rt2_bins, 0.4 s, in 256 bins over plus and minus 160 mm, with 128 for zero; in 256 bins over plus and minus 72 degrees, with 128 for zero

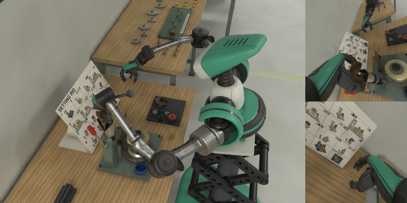R 596 -200 151, 0 0 -100, 100 0 0, 41, tips 15 19 124, 24 75 125, 7 75 125, -10 40 66, -22 39 60. L 544 243 311, 0 0 -100, -55 84 0, 71, tips 16 -5 125, 24 -90 125, 6 -90 125, -10 -43 56, -22 -42 51. Base. Camera 87 1183 1321, 19 -71 -67, -96 -27 1

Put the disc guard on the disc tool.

0 128 128 128 128 128 128 147 128 128 128 128 128 128 128 128 128 128 128 128 128 128 128 128 128 116 128 128 128 107 128 128 128 128 128 128 128 128 128 128 128 128 128 128 128 128 128 128
